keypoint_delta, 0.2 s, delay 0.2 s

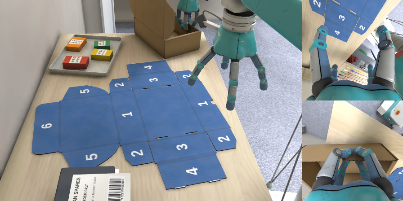R 142 518 1141, 1 100 1, -30 1 -96, 1, tips 0 -7 123, 8 0 123, 0 7 123, -8 0 123. L 159 364 533, 0 100 0, 11 0 99, 126, tips 0 73 123, 73 0 123, 0 -73 123, -73 0 123. Base. Camera 573, 0 61 79, 100 0 0

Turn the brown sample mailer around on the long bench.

R497500475504501493498501506t500516490i477500484m500478484r522500484 L500500500500500500500500500
